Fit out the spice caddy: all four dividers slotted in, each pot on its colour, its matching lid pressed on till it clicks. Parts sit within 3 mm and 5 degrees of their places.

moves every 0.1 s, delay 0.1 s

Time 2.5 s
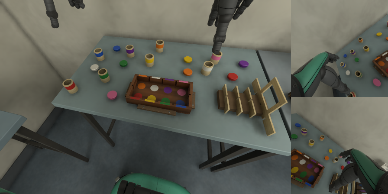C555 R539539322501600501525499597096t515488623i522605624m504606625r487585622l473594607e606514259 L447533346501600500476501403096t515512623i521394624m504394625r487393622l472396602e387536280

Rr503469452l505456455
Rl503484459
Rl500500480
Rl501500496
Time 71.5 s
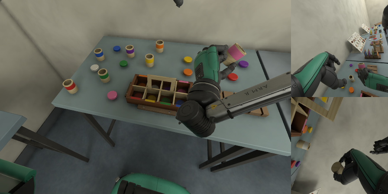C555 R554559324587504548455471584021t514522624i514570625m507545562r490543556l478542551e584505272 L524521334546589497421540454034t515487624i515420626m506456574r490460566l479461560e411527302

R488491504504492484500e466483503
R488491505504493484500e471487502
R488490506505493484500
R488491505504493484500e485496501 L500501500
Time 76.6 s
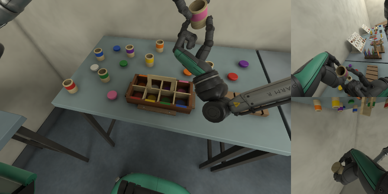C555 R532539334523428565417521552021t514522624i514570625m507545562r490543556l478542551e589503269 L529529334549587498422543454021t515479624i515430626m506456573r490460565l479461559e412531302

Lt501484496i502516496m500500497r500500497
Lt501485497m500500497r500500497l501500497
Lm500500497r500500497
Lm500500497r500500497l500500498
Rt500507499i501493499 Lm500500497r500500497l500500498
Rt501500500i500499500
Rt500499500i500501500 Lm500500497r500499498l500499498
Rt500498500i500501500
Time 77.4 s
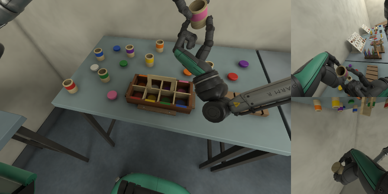C555 R532539334523428565417521552022t514521624i514571626m507545562r490543556l478542551e589503269 L529529334549587498422543454020t515479624i515430625m506456566r491460559l479461553e412531302

Rt500498500i500502500
Rt500497500i500502500 Lm500499498r499499499l500499499
Rt500496500i500505500m500499504r500498503l501498502
Rt501498500i501503500m500499506r500497504l500499503
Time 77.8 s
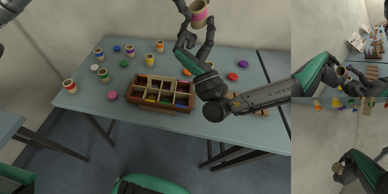C555 R532539334523428565417521552026t514518624i514574626m507545562r490543556l478542551e589503269 L529529334549587498422543454021t515479624i515430625m506456563r490459557l479459552e412531302

Rm500500506r500498507l501498506 Lr500499499l500499499
Rm500500506l500499504
R499502498m500500506r500500504
R498505495l500500502e502508502
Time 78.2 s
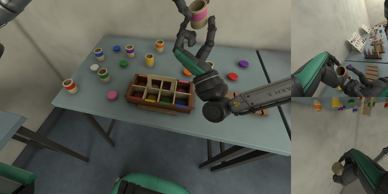C555 R532539334523428565417521552028t515517624i515576626m507544570r490540563l479540557e589503269 L529529334549587498422543454021t515479624i515430625m506455563r490458556l478458551e412531302

R497508492r500500502e506514502
R497509490r500500502l500500502e511518500
R497511490m500500501e512522500 L500500500
R497511490e510521500
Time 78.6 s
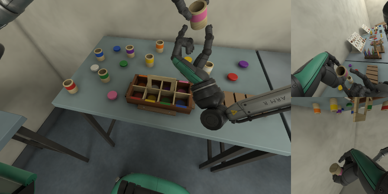C555 R531543331523428566417521552028t515517624i515576626m507544574r490540565l478540559e592508269 L529530334549587498422543454021t515479624i515430625m506455563r490458556l478458551e412531302

R497511490e508521500
R496510490l501499501e511521498
R497508492e508518498
R499504496
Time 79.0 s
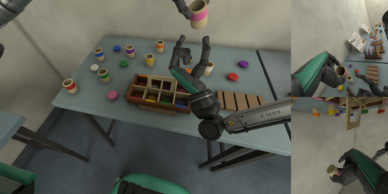C555 R529548327523428566417521552028t515517624i515576626m507544574r490540566l479539559e596517269 L529529334549587498422543454021t515479624i515430625m506455563r490458556l478458551e412531302

hold
hold
hold
R507500501499501501500e509505494
R515501502498501503500e520511486
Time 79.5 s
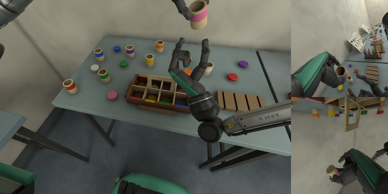C555 R529549326523428565417521552028t515517624i515576626m507544574r490540566l479539560e597520269 L529529334549587498422543454021t515479624i515430625m506455563r490458556l478458551e412531302

R525503504496501505500e527515478
R534503506495502507500e532517470
R539504507494503509500e534518464
R541504508494503509500e531520460
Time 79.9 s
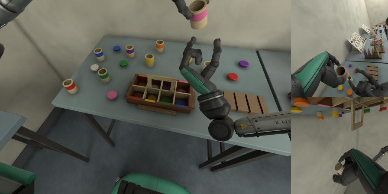C555 R539550328529433568417518553028t515517624i515576626m507544574r490540566l479539560e608525260 L529529334549587498422543454021t515479624i515430625m506455563r490458556l478458551e412531302

R541504508494503509500e527520459
R541504508493503509500e522514461
R541505508493502509500e516504467
R541504508494502508500e512496473
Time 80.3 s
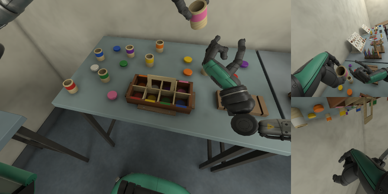C555 R558552332541446573418512555028t515517624i515576626m507544574r490540566l479539560e619533243 L529529334549587498422543454021t515479624i515430625m506455563r490458556l478458551e412531302

R537503507494503508500
R532503506495503507500
R524502504496502505500
R516501502497501504500
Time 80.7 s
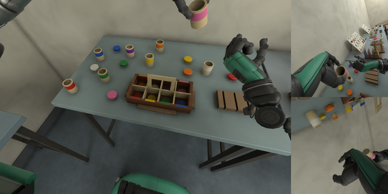C555 R574554335550457576419507558028t515517624i515576626m507544574r490540566l479539560e623532232 L529529334549587498422543454021t515479624i515430625m506455563r490458556l478458551e412531302

R508500501
hold
hold
hold
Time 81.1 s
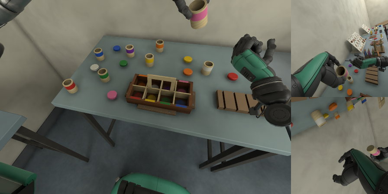C555 R579555336552461576419506558028t515517624i515576626m507544574r490540566l479539560e624532229 L529529334549587498422543454021t515479624i515430625m506455563r490458556l478458551e412531302

R500499499499501502500
R501499498497501504500
R504499496495502507500
R505499494493503510500
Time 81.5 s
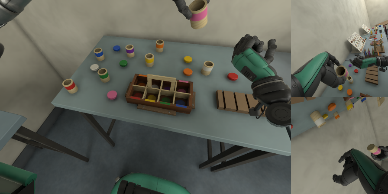C555 R580555335554466577419504559028t515517624i515576626m507544574r490540566l479539560e624532228 L529529334549587498422543454021t515479624i515430625m506455563r490458556l478458551e412531302

R506499493491504512500
R507498493490505514500
R508498493489505515500
R508498492489505515500e503492486
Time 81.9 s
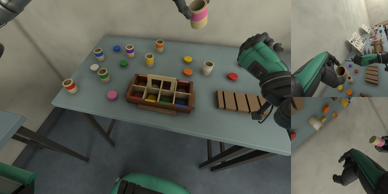C555 R583555333564488576423497564028t515517624i515576626m507544574r490540566l479539560e625530224 L529529334549587498422543454021t515479624i515430625m506455563r490458556l478458551e412531302

R509498492489505515500e502491487
R509499493489505515500
R508499493489505515500
R509498493489505515500
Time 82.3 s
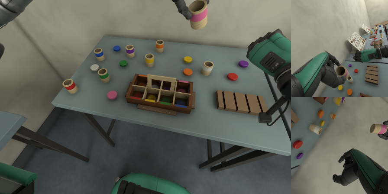C555 R587556329569515571429492570028t515517624i515576626m507544574r490540566l479539560e626528218 L529529334549587498422543454021t515479624i515430625m506455563r490458556l478458551e412531302

R509498493488504515500
R510499493488505515500
R510499493489505515500
R509499493489505515500
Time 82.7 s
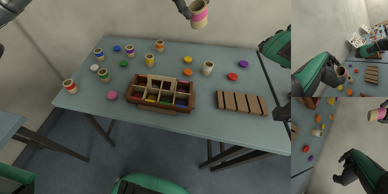C555 R591557326567542561437489577028t515517624i515576626m507544574r490540566l479539560e627526213 L529529334549587498422543454021t515479624i515430625m506455563r490458556l478458551e412531302

R510498494489505515500
R510499494489505515500
R510499494489505516500
R510499493489505516500
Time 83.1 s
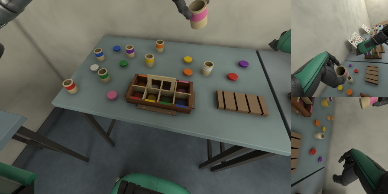C555 R595557323559565548445489583028t515517624i515576626m507544574r490540566l479539560e627525209 L529529334549587498422543454021t515479624i515430625m506455563r490458556l478458551e412531302

R510499493488505515500
R510500494488505515500
R510500495489505515500
R511500494489505515500
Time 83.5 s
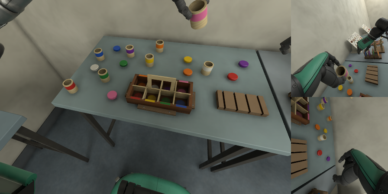C555 R599558320544584531454492588028t515517624i515576626m507544574r490540566l479539560e626525208 L529529334549587498422543454021t515479624i515430625m506455563r490458556l478458551e412531302

R511499494489505515500
R510500494489505515500
R509500495491504513500
R507500496493503510500 Lt502484497i501515497r500499499
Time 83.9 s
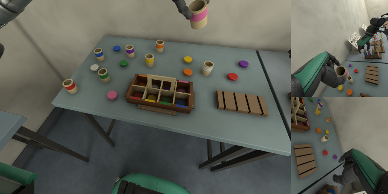C555 R603558316525596514462497592028t515517624i515576626m507544574r490540566l479539560e626524208 L529529334549587498422543454021t515479624i515430625m506455563r490458556l478458551e412531302

R505500497494502507500
R503500498496501504500
hold
hold
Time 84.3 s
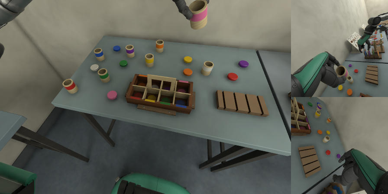C555 R605559315517598506464500593028t515517624i515576626m507544574r490540566l479539560e626523209 L529529334549587498422543454021t515478624i514430626m506455563r490457556l478458551e412531302

hold
L500506499499502502500
L501515499498503504500
L503526498498505506500
L504535497497507508500t500486497i503516496
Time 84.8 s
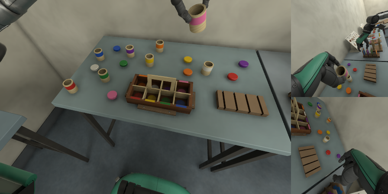C555 R605559315517598506464500593028t515517624i515576626m507544574r490540566l479539560e626523209 L529532334546589496420540455021t515478624i514430626m506455563r490457555l478458551e412532303

L505543496496508510500e510508504
L505547496496509512500e513508505
L505549496496510512500e516510506
L505550496495510512500e518512506
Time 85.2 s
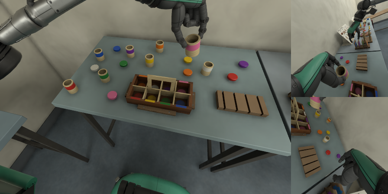C555 R605559315517598507464500593028t515517624i515576626m507544574r490540566l479539560e626523209 L531551332531594487410525464021t515478624i515430626m506455563r490457555l478458551e417536305

L505549496496509512500e519512506
L505548496496509511500e520511505
L503540497497507509500
L502529498498505506500
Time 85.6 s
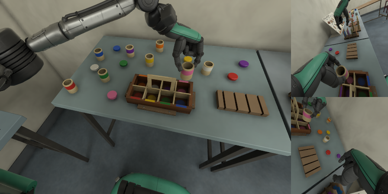C555 R605559315517598506464500593028t515517624i515576626m507544574r490540566l479539560e626523209 L532573330512596477403506477021t515478624i515430626m506455563r490457555l478458551e425541307

L500518499
L500507500500501501500
hold
hold
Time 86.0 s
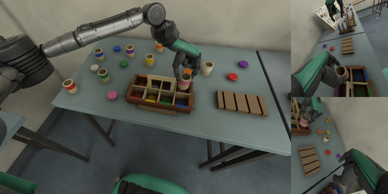C555 R605559315517598506464500593028t515517624i515576626m507544574r490540566l479539560e626523209 L532582330505596474402500481021t515478624i515430626m506455563r490457555l478458551e429544308

hold
L500500500
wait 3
L501504499
L502509499
L501514500
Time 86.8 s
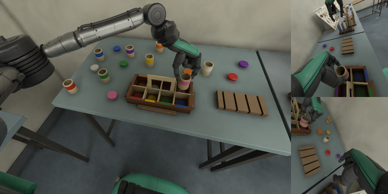C555 R605559315517598506464500593028t515517624i515576626m507544574r490540566l479539560e626523209 L533582330505597474402500481021t515478624i515430626m506455563r490457555l478458551e429544308

L500515500
L500515500
L500513500
L500509500
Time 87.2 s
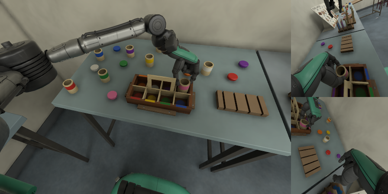C555 R605559315517598506464500593028t515517624i515576626m507544574r490540566l479539560e626523209 L533589330505596474402500481021t515478624i515430626m506455563r490457555l478458551e429547307

L500505499
L500502499
hold
hold
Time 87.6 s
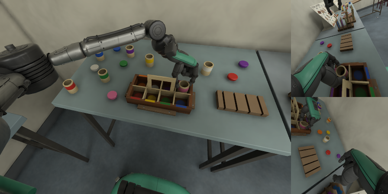C555 R605559315517598506464500593028t515517624i515576626m507544574r490540566l479539560e626523209 L533592330505597474402500481021t515478624i515430626m506455563r490457555l478458551e429548307

Lt500493499i501508499
Lt501500500i500501500
Lt500501500i500499500
Lt500502500i500499500
Lt500502500i500498500
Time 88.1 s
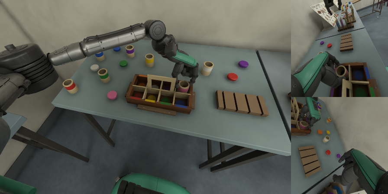C555 R605559315517598506464500593028t515517624i515576626m507544574r490540566l479539560e626523209 L533592330505597474402500481023t515480624i515428626m506455563r490457555l478458551e429548307

Lt500503500i500497500
Lt500505500i500493500m500501504r500501504l500501503
Lt500503500i500495499m500502507r500501503
Lm500501509r500502507l501502506
Lr500501504l500501504
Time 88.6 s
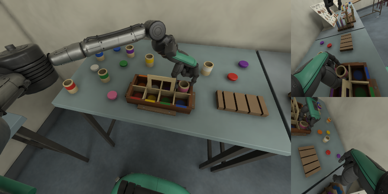C555 R605559315517598506464500593028t515517624i515576626m507544574r490540566l479539560e626523209 L533592330505597474402500481030t515484624i515422626m506457566r490458558l478459553e429548307

L500494501m500499504l500500503
L501485501m500500503r500500502l500500502
L508480507502500500500m500500502
L520483517505501501500r500500502e523487508
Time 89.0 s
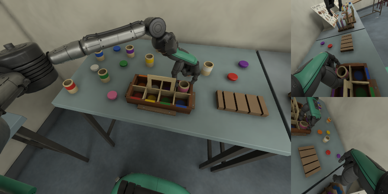C555 R605559315517598506464500593028t515517624i515576626m507544574r490540566l479539560e626523209 L533589330505597474402500481030t515485624i515422625m506457573r490459563l478460557e430547307

L529488524507503501500r500500502l500500501e535487508
R501500500 L532493527508503501500
L531495527508502501500
L531498527508502501500r500501501
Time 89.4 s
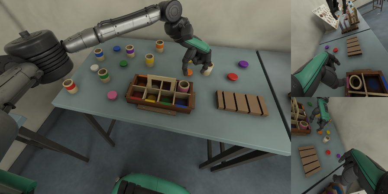C555 R605559315517598507464500593028t515517624i515576626m507544574r490540566l479539560e626523209 L544583339503598483401500485030t515485624i515422625m506457574r490459565l478460559e443542310

L532499528508502501500l501501501
L532501528509502501500
L528505525508502500500
L521509519506502500500
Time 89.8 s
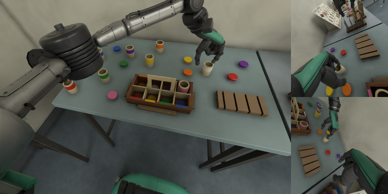C555 R605559315517598506464500593028t515517624i515576626m507544574r490540566l479539560e626523209 L558583352500600493401500488030t515485624i515422625m506457574r490460566l479461559e464539308

L513510511505501500500e525495492
L505507505e508495498
L500504502
hold
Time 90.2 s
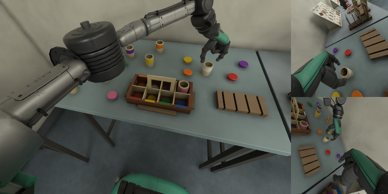C555 R605559315517598506464500593028t515517624i515576626m507544574r490540566l479539560e626523209 L564587357500600500401500490030t515484624i515422625m506457574r490460566l479461560e475537305

L500500500
hold
hold
L501502499
L501505498
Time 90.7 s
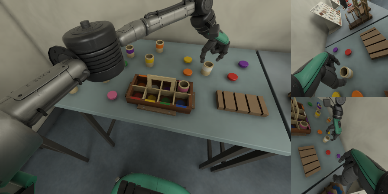C555 R605559315517598506464500593028t515517624i515576626m507544574r490540566l479539560e626523209 L564587358500600500401500490030t515484624i515422625m506457574r490460566l479461560e475537305

L500510498
L500513499
L500511500
L500506500
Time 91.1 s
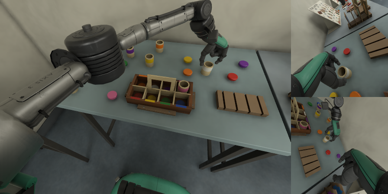C555 R605559315517598506464500593028t515517624i515576626m507544574r490540566l479539560e626523209 L564591357500600500401500490030t515484624i515422625m506457574r490460566l479461560e475539304

hold
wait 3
Lt500497500i500502500
Lt500495500i500505500
Lt500495500
